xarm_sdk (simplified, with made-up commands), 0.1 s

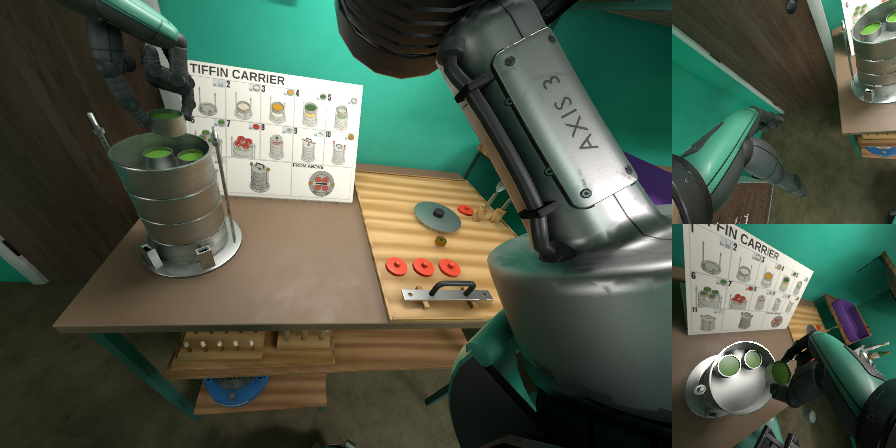R 577 -67 263, -9 -2 -100, 25 -97 0, 22, tips 15 21 124, 15 71 125, 7 45 63, -10 42 56, -22 42 51. L 458 244 247, 0 0 -100, -100 0 0, 96, tips 15 12 123, 21 -106 124, 4 -106 125, -13 -107 122, -28 -104 102. Base. Head -35 29. Camera 185 -51 393, 57 -50 -65, -56 -82 15
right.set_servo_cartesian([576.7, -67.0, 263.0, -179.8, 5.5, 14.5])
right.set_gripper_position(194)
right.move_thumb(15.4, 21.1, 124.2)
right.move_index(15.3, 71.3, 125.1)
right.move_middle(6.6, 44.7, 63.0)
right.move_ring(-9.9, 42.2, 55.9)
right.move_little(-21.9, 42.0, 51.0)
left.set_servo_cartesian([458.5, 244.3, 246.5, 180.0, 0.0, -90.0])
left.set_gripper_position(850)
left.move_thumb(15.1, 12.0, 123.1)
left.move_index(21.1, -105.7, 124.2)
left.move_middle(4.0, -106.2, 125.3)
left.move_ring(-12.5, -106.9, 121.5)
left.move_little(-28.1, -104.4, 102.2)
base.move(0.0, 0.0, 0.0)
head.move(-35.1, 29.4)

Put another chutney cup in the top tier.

right.set_servo_cartesian([570.6, -60.0, 239.7, -179.8, 5.6, 13.9])
right.set_gripper_position(61)
right.move_thumb(14.4, 32.1, 122.2)
right.move_index(16.4, 60.7, 123.0)
right.move_middle(6.6, 44.2, 63.6)
right.move_ring(-9.9, 42.8, 55.8)
right.move_little(-21.3, 41.6, 51.3)
left.set_servo_cartesian([458.3, 243.7, 246.6, 180.0, 0.0, -90.0])
base.move(-0.1, 0.0, 0.0)
head.move(-35.0, 29.4)
